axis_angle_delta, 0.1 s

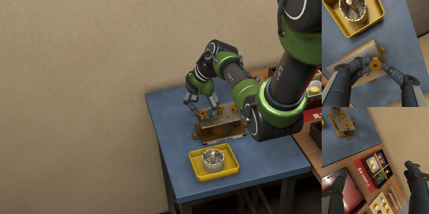R 583 69 311, 58 33 -75, 81 -11 58, 126, tips 0 -75 146, 12 74 147, -12 74 147. L 561 433 96, -2 -3 -100, 28 96 -3, 20, tips 0 20 145, 12 -17 146, -12 -15 146. Base. Camera -459 370 965, 76 15 -63, 10 -99 -11

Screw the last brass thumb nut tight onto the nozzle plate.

right position: 0.0 0.0 0.0
left position: 0.0 0.0 0.1; rotation: 0.01 -0.02 -1.00 31.5; gripper: 0.5; thumb: 0.0 -1.3 -0.5; index: 0.0 1.2 -0.4; middle: 0.0 0.8 -0.3
base: 0.0 0.0 0.0
